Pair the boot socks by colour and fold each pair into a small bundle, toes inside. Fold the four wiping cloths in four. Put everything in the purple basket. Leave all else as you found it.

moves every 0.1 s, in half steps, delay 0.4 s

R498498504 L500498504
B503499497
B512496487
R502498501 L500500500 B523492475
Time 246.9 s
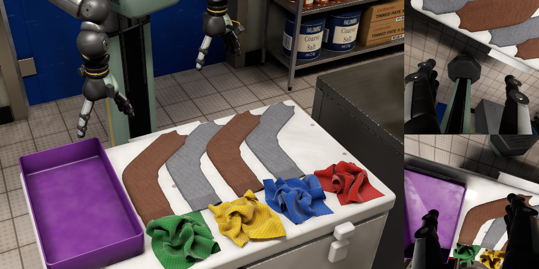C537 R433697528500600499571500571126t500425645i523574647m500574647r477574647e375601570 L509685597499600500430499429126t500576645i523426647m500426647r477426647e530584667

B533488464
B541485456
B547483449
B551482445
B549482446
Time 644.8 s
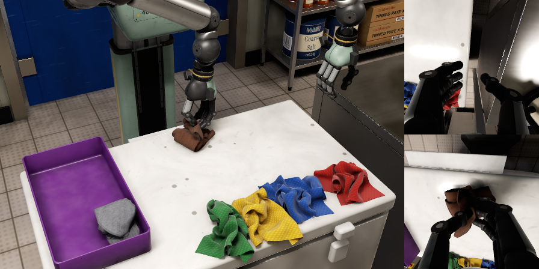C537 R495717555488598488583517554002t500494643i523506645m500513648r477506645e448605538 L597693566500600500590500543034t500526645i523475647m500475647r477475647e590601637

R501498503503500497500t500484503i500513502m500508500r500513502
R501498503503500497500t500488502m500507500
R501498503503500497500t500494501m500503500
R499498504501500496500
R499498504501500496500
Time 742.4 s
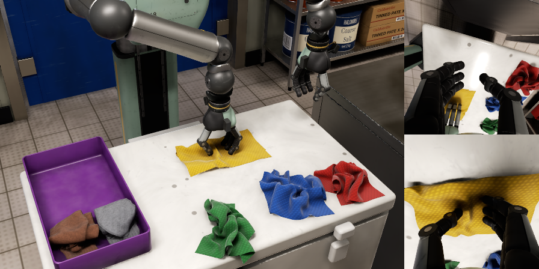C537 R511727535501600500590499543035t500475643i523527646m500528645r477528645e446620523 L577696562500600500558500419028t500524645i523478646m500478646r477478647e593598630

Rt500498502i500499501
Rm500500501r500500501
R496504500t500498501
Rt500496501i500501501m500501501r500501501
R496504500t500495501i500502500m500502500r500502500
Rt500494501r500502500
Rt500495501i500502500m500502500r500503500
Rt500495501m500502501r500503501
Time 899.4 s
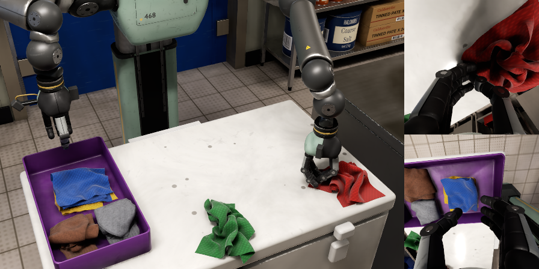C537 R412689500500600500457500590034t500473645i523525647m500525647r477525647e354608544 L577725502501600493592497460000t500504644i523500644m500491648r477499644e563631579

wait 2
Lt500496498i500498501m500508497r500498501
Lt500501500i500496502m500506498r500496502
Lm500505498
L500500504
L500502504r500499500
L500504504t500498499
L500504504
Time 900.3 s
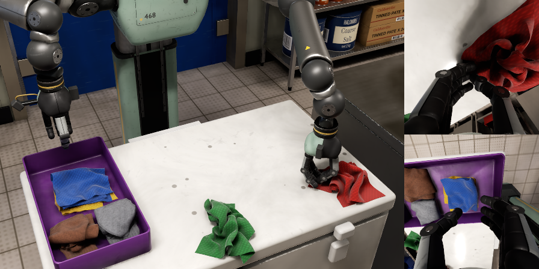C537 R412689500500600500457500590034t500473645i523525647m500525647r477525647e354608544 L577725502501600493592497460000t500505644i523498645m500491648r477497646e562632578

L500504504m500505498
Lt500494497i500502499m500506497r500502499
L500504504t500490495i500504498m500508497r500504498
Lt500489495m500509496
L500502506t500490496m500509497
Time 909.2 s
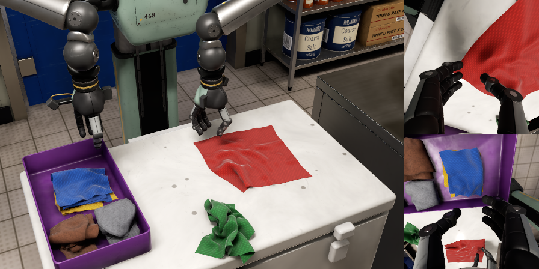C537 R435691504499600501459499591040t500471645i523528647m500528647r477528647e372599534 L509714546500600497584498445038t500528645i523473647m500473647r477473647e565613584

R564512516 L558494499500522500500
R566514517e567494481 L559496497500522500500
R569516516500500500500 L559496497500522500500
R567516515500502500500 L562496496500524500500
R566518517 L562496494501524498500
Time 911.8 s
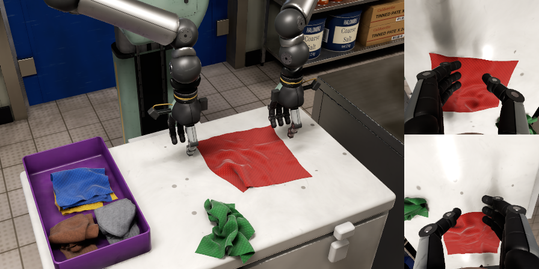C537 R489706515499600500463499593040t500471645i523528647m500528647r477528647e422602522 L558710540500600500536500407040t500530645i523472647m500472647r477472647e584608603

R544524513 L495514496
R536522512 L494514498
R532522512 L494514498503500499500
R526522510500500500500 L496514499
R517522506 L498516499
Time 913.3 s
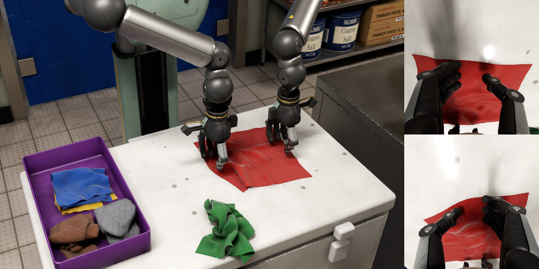C537 R508723519499600502464498593040t500471645i523528647m500528647r477528647e443615523 L557723538500600502535502407040t500530645i523472647m500472647r477472647e581616597

hold
R500500500502496501500 L499498502
R503500499502492501500 L501500503
R504502500500490500500 L501500503499500502500
R504500500500492500500 L501500503
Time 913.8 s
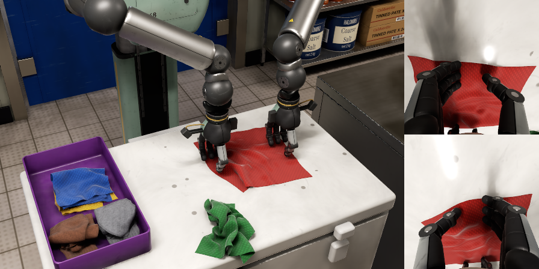C537 R509725519499600502464498593040t500471645i523528647m500528647r477528647e443616523 L557725537500600502535502407040t500530645i523472647m500472647r477472647e581617596

R502500501
R500498500501498498500
hold
hold
hold
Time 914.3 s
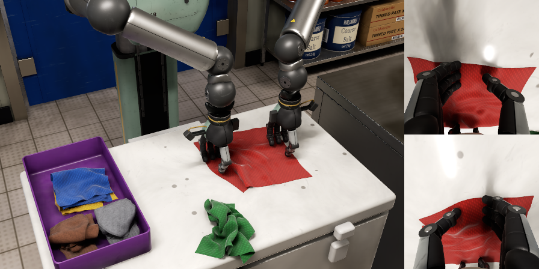C537 R510725519499600503458497591040t500471645i523528647m500528647r477528647e445617524 L557725538499600502535502407040t500530645i523472647m500472647r477472647e582617597

hold
hold
L497498503
hold
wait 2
R497500501
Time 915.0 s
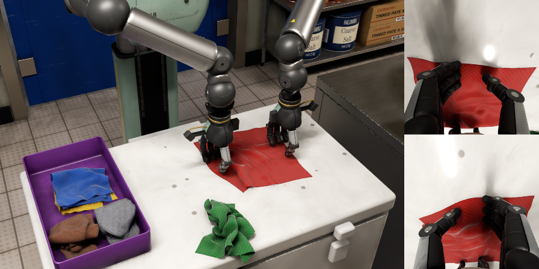C537 R510725519499600503458497591040t500471645i523528647m500528647r477528647e445617524 L557725538499600502535502407040t500530645i523472647m500472647r477472647e582617597

R497502501 L499500502
R497504501 L499502502
R499504502 L497504501
R499504504 L497504501
R497504503 L497504501
R497506503 L499502502
L499504502
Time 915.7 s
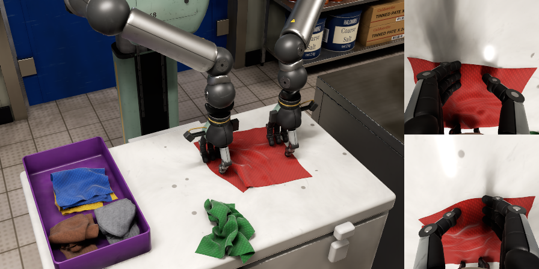C537 R510726519499600503458497591040t500471645i523528647m500528647r477528647e445617524 L557726538499600502535502407040t500530645i523472647m500472647r477472647e582618597

R497504503t500502500i500499500m500498500r500499500 Lt500498500i500501500m500502500r500502500
Rt500506499i500496499m500496499r500497499 Lt500494498i500503499m500504499r500504499
Rt500510498i500494499m500494499r500495499 Lt500490498i500505499m500506499r500506499
Rt500511498i500494499m500494499r500494499 Lt500489497i500505499m500506498r500506498
R497504503t500509498i500495499m500495499r500494499 Lt500490498i500505499m500505499r500505499
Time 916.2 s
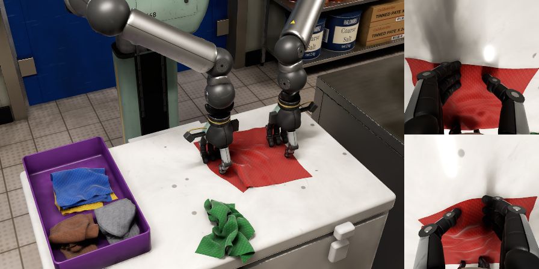C537 R510726519500600502458498591039t500471645i523528647m500528647r477528647e445618523 L557726538499600502535502407040t500530645i523472647m500472647r477472647e582618597

Rt500506498i500496499m500495499r500495499 Li500505499m500504499r500505499
Rt500502500i500497500m500497500r500497500 L497500501t500497500i500503500m500503500r500503500
R499502502t500499501m500499500 Lt500500501
R499504502t500498502i500500501r500500501 L497502501t500502501i500500501m500501501r500500501
Rt500497502 Lt500502501m500500501
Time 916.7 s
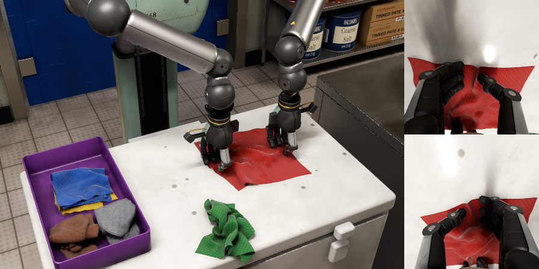C537 R510727519500600503458497591020t500482642i523521645m500521646r477521645e445618523 L557727538499600502535502407022t500518642i523479645m500479645r477480645e582618597

Rm500500501 Lt500503501
R497504501
Rt500496502
Rt500495502i500501501m500501501r500501501 Lt500503502i500499501m500498501r500498501
Rt500496502r500500501
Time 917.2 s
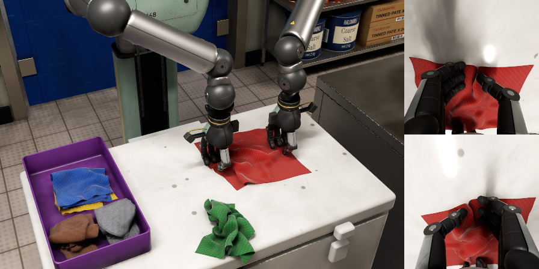C537 R510727519499600503458497591018t500483643i523519646m500519646r477520646e445618523 L557727538499600502535503407020t500519643i523480646m500481646r477481646e582618597

Rt500496502m500501500 Lt500499500i500501500m500501500r500501500
R497504501t500495502 Lt500495499i500503500m500503500r500503500
L500502500t500497500i500502500m500502500
Rt500498501i500499500m500499500r500498499 Lt500494498i500503499m500504499r500504499
R497504501t500502500i500497500m500497500r500496499 Lt500494498i500504499m500504499r500504499
Rt500506499i500495499m500495499r500494499 L499502502t500496499i500503500
Rt500508498i500495499m500495499r500494499 Lt500499500i500501500m500501500r500501500
Ri500496499m500496499 L497502501t500501501m500500501r500500501
Rt500502500 Lt500502501i500499501r500499501
Rt500501501i500498500m500498500r500498500 Lt500499500i500500501m500501500r500501500
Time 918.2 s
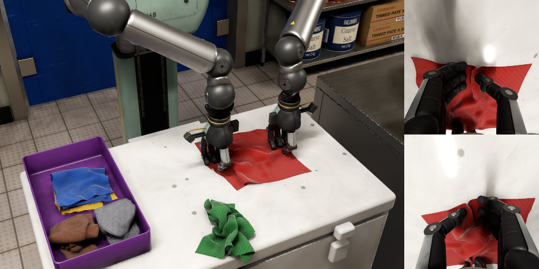C537 R510727519500600503458497591018t500483643i523518646m500518646r477518646e445618523 L557727538499600502535503407011t500513642i523484645m500484645r477485645e582618597

Rt500499501i500499500r500499500 Lt500496499i500502500m500502500r500502500
R497504501t500498501 Lt500497499
Ri500500501
Rt500497502m500500501r500501501 L500502500500500500500t500500501r500500501
Rt500497502i500501501m500501501 Lt500502501i500499501m500500501r500499501
Rt500500501i500499500m500499500r500499500 Lt500499500i500501500m500502500r500501500
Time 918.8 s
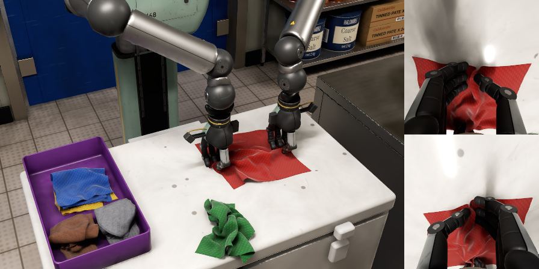C537 R510727519499600503458497591007t500489642i523513645m500514646r477512646e445618523 L557727538499600502535503407010t500513643i523486645m500485645r477487645e582618597

Rt500502499i500498499m500498499r500497499 Lt500495498i500503499m500504499r500503499
R497504501t500505498i500496499m500496499r500496499 Lt500494498
Rt500506498m500496499r500496499
Lm500502500r500502500
Ri500498500m500496499 L499502502t500497499i500501500m500502500
Ri500498500r500498499
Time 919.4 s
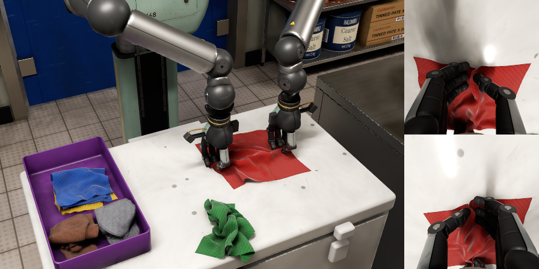C537 R510727519499600503458497591006t500489643i523513646m500513646r477512646e445618523 L557727538499600503535503407007t500511643i523488645m500487645r477488645e582619596

R499504502t500503499 Li500502500r500501500
Lm500503500r500501500
Rm500496499r500499500 Lt500497499
Rt500503499i500499500 Lr500501500
R497506501 Lt500496499
Li500501500r500501500
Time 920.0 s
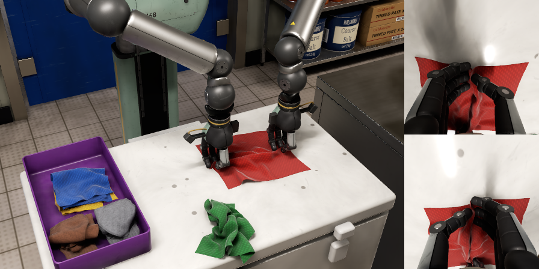C537 R510727519499600503458497591001t500493642i523508645m500511645r477507644e445618523 L557727538499600502535503407001t500508642i523490645m500489645r477491644e582619597

R497504501 Lm500503500
Lr500501500
Lt500496498i500501500
Rm500495499 Lr500501500
Li500501500
hold
R497500501 L497500501i500501500r500501500
R497494501t500504499 L497494501t500495498m500504499
R499488504r500499500 L499486502
R499482504 L499480502i500501500m500504499r500501500
R497478501i500499500 L497480501
R497480501t500504499m500495499r500499500 L497482503m500505499r500501500
R499486502 L497486501i500501500r500501500
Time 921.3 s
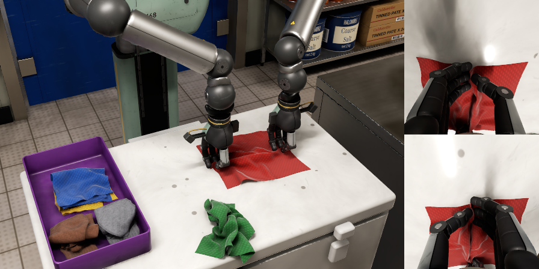C537 R510726519499600503458497591000t500493642i523507645m500511646r477507645e445618523 L557726538499600503535503407000t500507642i523492645m500489645r477493645e582618597

R499492502i500499500r500498500 L499492502
Rt500505498i500499500m500494498 Li500501500r500501500
Lt500495499
Ri500499500r500498499 L497498501
Ri500499500m500493498 Lt500495498i500501500m500506498r500501500
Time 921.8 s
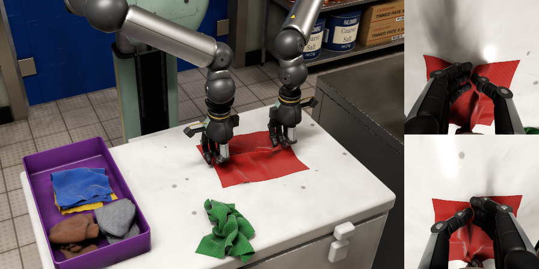C537 R510722519499600503458497591000t500494642i523506645m500511646r477506645e444615524 L557722538499600502535503407000t500506642i523493645m500489646r477494645e582616598

Lt500495498m500507498
R495500502 Li500502500r500501500
Ri500499500 Lt500495498r500501500
hold
Lt500494498m500508498r500501500
hold
R499496502 L499496502r500502499
R499482502498500499500 L499482502t500493497i500501500
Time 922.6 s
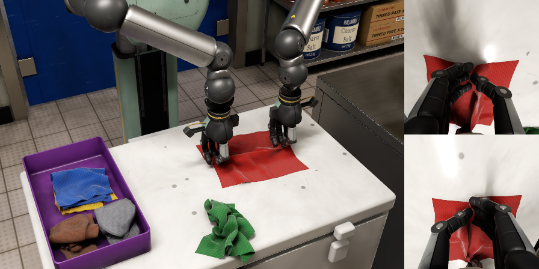C537 R510722519499600503458497591000t500494643i523505645m500511647r477505645e444615524 L557722538499600502535503407000t500506643i523495645m500489647r477496645e582616598

R497464501 L497464501498498499500m500509497
R496458500497500501500 L497456501r500501500
R497456501497500501500 L499456502499498497500i500501500
R499458502498498499500 L499460502
R498458499498500499500 L497460501498498499500r500501500
R496460499498500499500 L497458501498496499500
R496460499498500499500 L497458501
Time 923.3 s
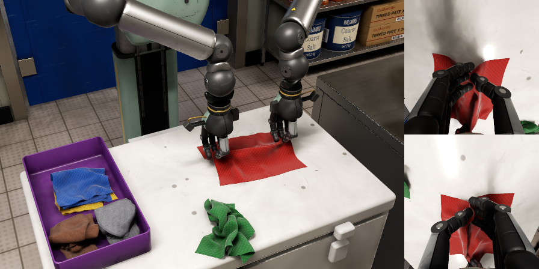C537 R510715519499600502458498591000t500494643i523504645m500511647r477505645e443610525 L557715538499600501536502407000t500506643i523496645m500489647r477497644e582611600

R495456496 L494456498500498500500
R492454493 L491456496500498500500
R489456489e492472510 L488454493500496500500e484474496
R487458489 L486458492
R485466488 L484466492500498500500
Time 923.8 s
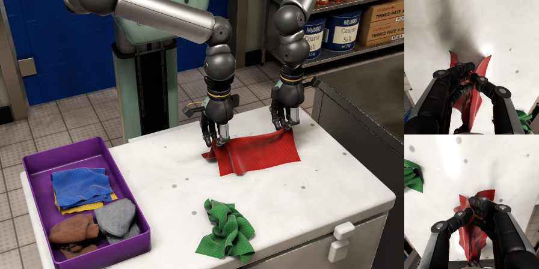C537 R510705519500600500457500590000t500494643i523504645m500511647r477505645e440605526 L557705538500600500538500408000t500506643i523497645m500489647r477498644e582607602

R484478487 L481476493500496500500
R482486485 L480484490
R480490484 L478492489
R477494482 L477494487
R474496484 L473494485501498498500
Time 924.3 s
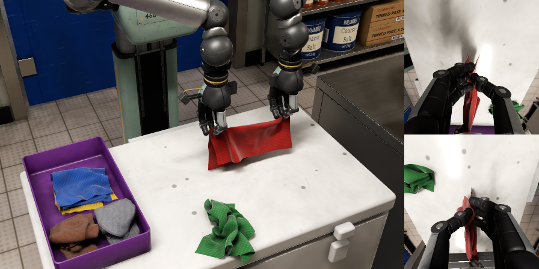C537 R507695516500600500457500590000t500494643i523504645m500511647r477505645e437598528 L555695536500600500540500408000t500506643i523497645m500489648r477498644e579601602

R470496482 L469496486e470490478
R470496482 L469498486498498499500e469482481
R479498488 L480496490e479488488
R493498497
hold
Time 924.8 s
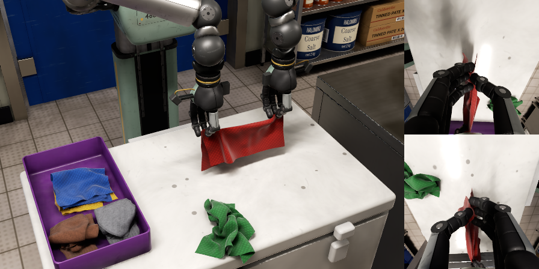C537 R502692511500600500457500590000t500494643i523504645m500511647r477505645e432597527 L549692532500600501542501409000t500506643i523497645m500489648r477498644e575600598

hold
hold
hold
R499496502
hold
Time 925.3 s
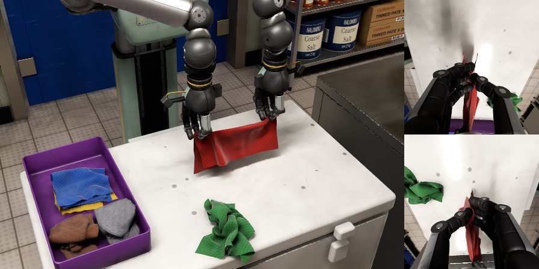C537 R498692508500600500457500590000t500494643i523504645m500511647r477505645e429597526 L545692530500600500543500410000t500506643i523497645m500489648r477498644e571597596

hold
hold
hold
hold
hold
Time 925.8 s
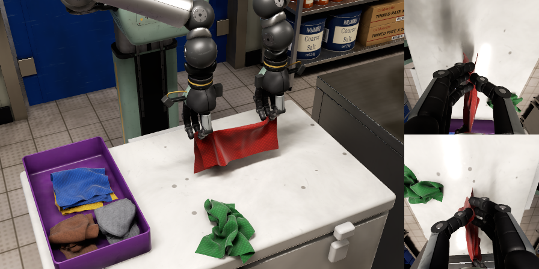C537 R498692508500600500457500590000t500494643i523504645m500511647r477505645e429597526 L545692530500600500543500410000t500506643i523497645m500489648r477498644e571597596

hold
hold
hold
hold
hold
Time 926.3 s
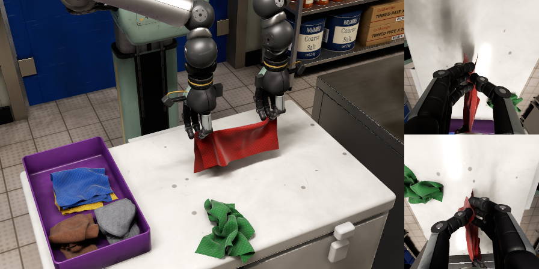C537 R498692508500600500457500590000t500494643i523504645m500511647r477505645e429597526 L545692530500600500543500410000t500506643i523497645m500489648r477498644e571597596

R499510504496500499500 L499512504498500499500
R498520506494500498500 L498526506496500499500
R496522505494500498500 L497530507496500499500
R495518507495500496500 L496524509494500498500
R492516514495500496500 L492518516493500497500
R487514523494500498500 L489514524493502497500
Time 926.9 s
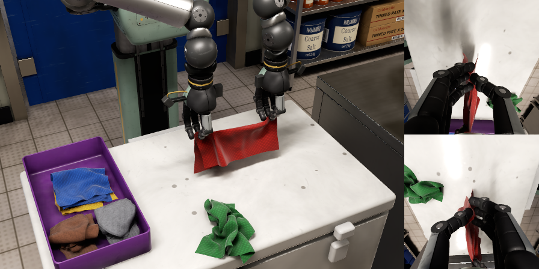C537 R498693508500600498457502590000t500494643i523504645m500511647r477505645e428598526 L545694530501600499543499410000t500506643i523497645m500489648r477498644e572599596

R485512528493500497500 L487512529493502497500
R484512530493500497500 L487512529493500497500
R487514529493500497500 L487514527495500496500
R488516525493500495500 L488516525495500496500
R487516523495500496500 L488516525493500497500
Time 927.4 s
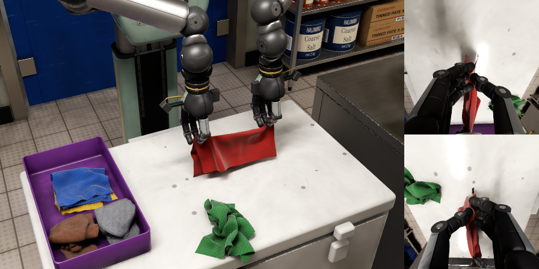C537 R496698511503600493457507590000t500494643i523504645m500511647r477505645e425599524 L543700534503600494542493410000t500506643i523497645m500489648r477498644e576601599

R487516523494500498500t500506498 L488516525493500497500
R491518524493498497500e503502499 L489516524494500498500
R491518524493500497500r500498500 L489516524494500498500
R489518524493500497500 L489518524493500497500
R488520521495500496500i500499500 L490516520493500497500e498500499
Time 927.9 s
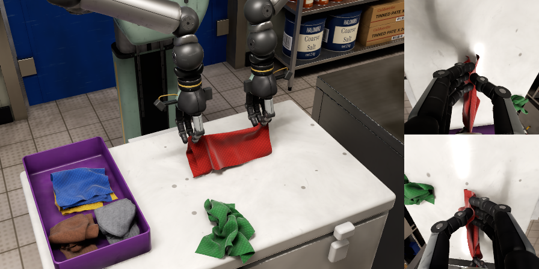C537 R493702517506599488458514590000t500494643i523504645m500511647r477505645e422600523 L540704540506599488542487410000t500506643i523497645m500489647r477498644e579602601

R491512512497500497500t500506497m500492497 L493510512e497500497
Rr500497499
R499498502
L501498503
hold
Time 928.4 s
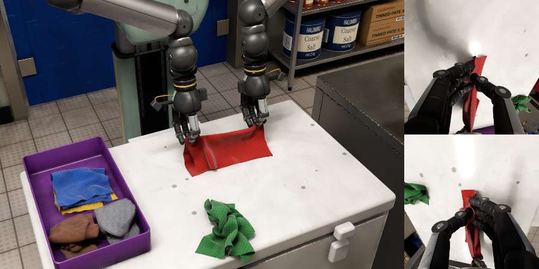C537 R491708523509598482458520588000t500494643i523504645m500511647r477505645e422602523 L538709545508598482542480411000t500506643i523497645m500489647r477498644e580604601

hold
hold
R494508510496500499500 L495506509497500497500
R490518520493500497500 L491514518493500495500
R489520524493500497500 L489518524493500495500
